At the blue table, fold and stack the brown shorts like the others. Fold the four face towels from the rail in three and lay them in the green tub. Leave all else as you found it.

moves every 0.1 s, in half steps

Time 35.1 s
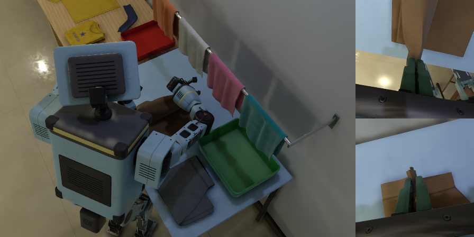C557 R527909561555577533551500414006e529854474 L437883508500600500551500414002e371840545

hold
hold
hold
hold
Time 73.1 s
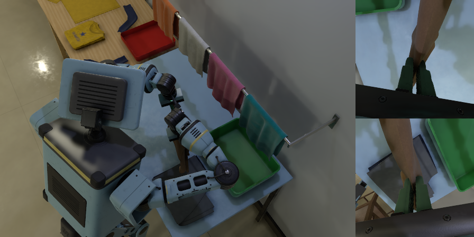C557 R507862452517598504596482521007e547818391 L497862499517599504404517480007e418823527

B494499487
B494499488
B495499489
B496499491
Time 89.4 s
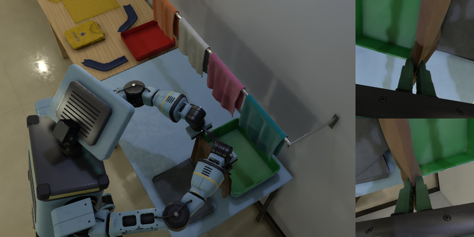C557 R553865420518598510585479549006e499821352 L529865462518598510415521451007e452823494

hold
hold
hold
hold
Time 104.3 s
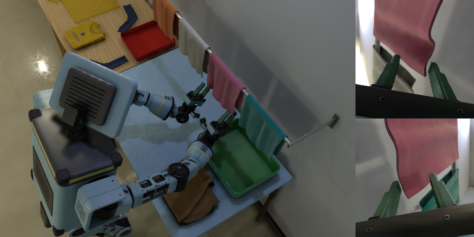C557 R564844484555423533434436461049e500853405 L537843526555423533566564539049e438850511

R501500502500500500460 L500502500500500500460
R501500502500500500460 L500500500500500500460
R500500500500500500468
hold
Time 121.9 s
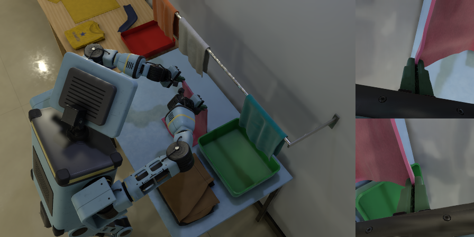C557 R535866505564567538558426534003e503813409 L508866552563568538442574466003e399822552

hold
hold
hold
hold
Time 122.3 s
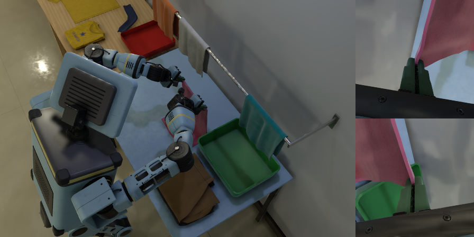C557 R535866505564567538558426534003e503813409 L508866552563568538442574466003e399822552

hold
hold
hold
hold
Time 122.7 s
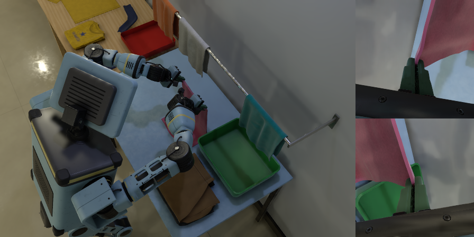C557 R535866505564567538558426534003e503813409 L508866552563568538442574466003e399822552

hold
hold
hold
hold
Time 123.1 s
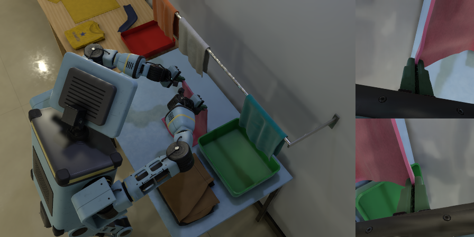C557 R535866505564567538558426534003e503813409 L508866552563568538442574466003e399822552

hold
hold
hold
hold
R484502488 L484502488
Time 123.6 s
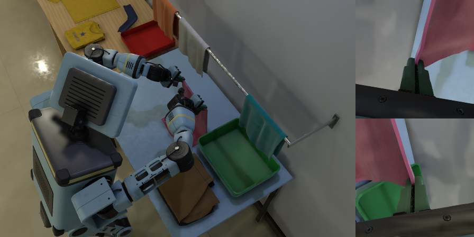C557 R534866505564567538558426534003e503813409 L507866552563568538442574466003e399822552

R466506477 L466506477
R459506472 L457508473
R457506475e506488486 L457506475
R459508474e505488488 L459508474
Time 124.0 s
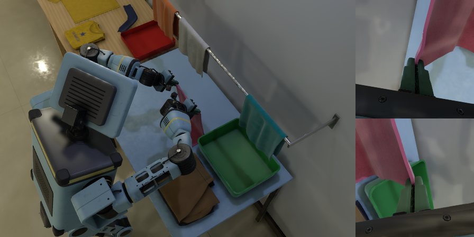C557 R525868499564567538557426534003e505812406 L498868546564567538442574466003e393823554

R461510474e505494488 L461510474
R462520476e504502493 L462520476
R465530479 L464530477
R465536481499500502500 L465536481
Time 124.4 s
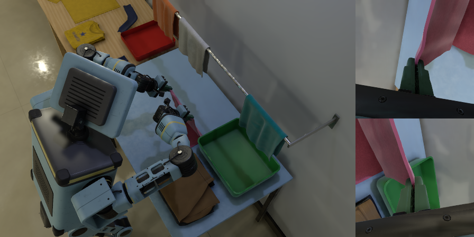C557 R518872494564567538558426534003e506812404 L491872541563567538442574466003e388826555

R468532482 L467532480498502501500e482508503
R467534480 L465534481
R465534481 L465532481500500500500
R465534481 L465536479
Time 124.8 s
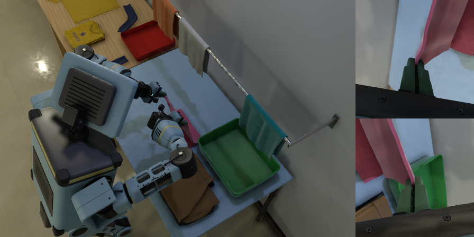C557 R510880490563568537558427534003e506816404 L482880536563568537442573466003e384828556

R465534481 L465534481501500502500
R470536482498500501500 L470536482
R472540483e498518507 L472540483498500501500
R472544483501500502500e496520509 L472544483
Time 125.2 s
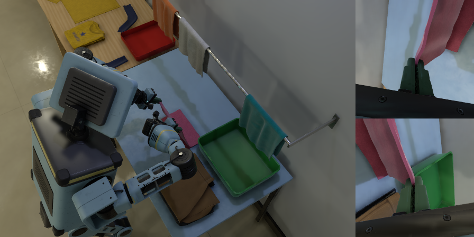C557 R503889486563568537559427535003e506820405 L476889532563569537441573465003e381833556

R471542486 L472544483500500500500
R471542486 L473542485
R473542485 L473542485e493514498
R474544483498500501500 L472544483499500502500
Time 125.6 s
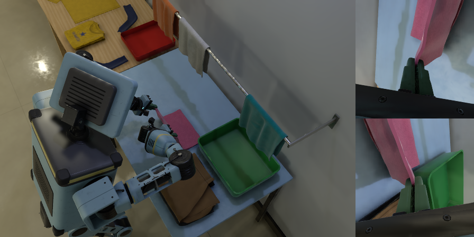C557 R497898482562569537559427535003e505826407 L470898529562569537441573465003e379837555

R473544485 L472542483
R473544485 L472544483
R473542485500500500500 L473542485
R475540486 L475540486
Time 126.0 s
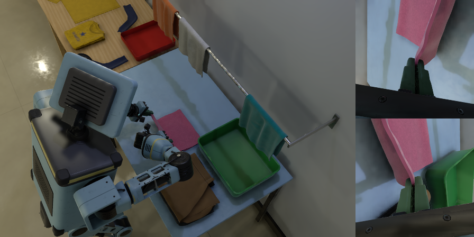C557 R491908479562570537560428535003e504833408 L464908525562570537440572465003e377842554

R480538487e492522509 L478536488
R482536489500500500500 L480536487
R480536489499500502500 L480536489499500502500
R480536489 L480536489
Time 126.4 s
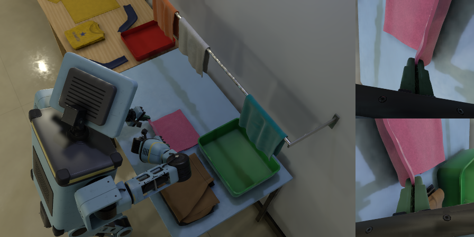C557 R487916476561570536561429536003e502839410 L460916523561570536439571464003e376847553

R480536487 L480536489
R480536487 L480536489e500516494
R480536489 L480536489
R483532490 L482532489
